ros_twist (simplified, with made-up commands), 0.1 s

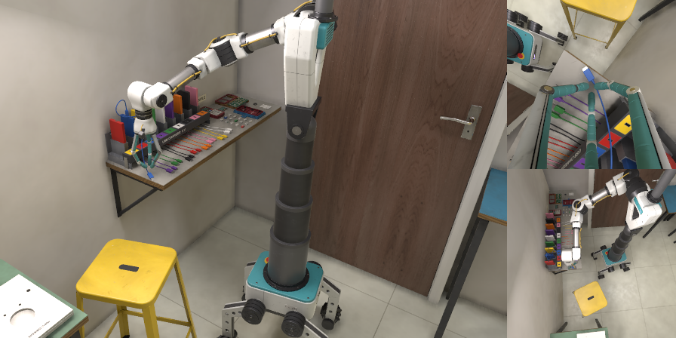R 561 104 865, 0 0 -100, 99 -11 0, 13, tips 0 -13 200, 11 7 199, -11 7 199. Base. Camera -278 1327 1737, 27 -81 -52, -94 -34 4

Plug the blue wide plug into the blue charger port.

twist: {linear: {x: 0.012, y: 0.001, z: -0.052}, angular: {x: 0.02, y: -0.02, z: -0.09}}
gripper: {position: 0.013}
thumb: {thumb_x: 0.000, thumb_y: 0.000, thumb_z: 0.000}
index: {index_x: 0.000, index_y: 0.000, index_z: 0.000}
middle: {middle_x: 0.000, middle_y: 0.000, middle_z: 0.000}
cmd_vel: {linear: {x: 0.000, y: 0.000}, angular: {z: 0.00}}
